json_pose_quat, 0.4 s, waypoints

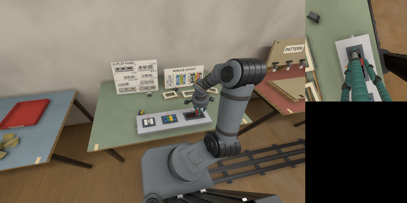R 379 -278 100, 0 -34 -94, -86 -48 17, 52. Base. Camera 15 155 761, 62 -11 -78, -17 -99 0
{"arm": {"position": [0.379, -0.278, 0.100], "rotation": [0.149, 0.854, -0.490, 0.087], "gripper": 0.052}, "base": [0.000, 0.000, 0.000]}

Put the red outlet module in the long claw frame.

{"arm": {"position": [0.379, -0.293, 0.098], "rotation": [0.152, 0.852, -0.494, 0.085], "gripper": 0.046}}
